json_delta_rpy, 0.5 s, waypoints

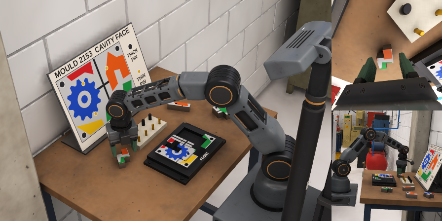R 527 213 50, 0 0 -100, -56 -83 0, 58. Base. Camera -335 1098 1165, 48 -63 -62, -80 -60 -2

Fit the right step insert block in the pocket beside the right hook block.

{"arm": {"position": {"x": 7.1, "y": 2.8, "z": -2.0}, "rotation": {"roll": 0.3, "pitch": -0.4, "yaw": -1.6}}, "base": {"forward": 0.2, "left": 0.0, "turn_left": 0.0}}
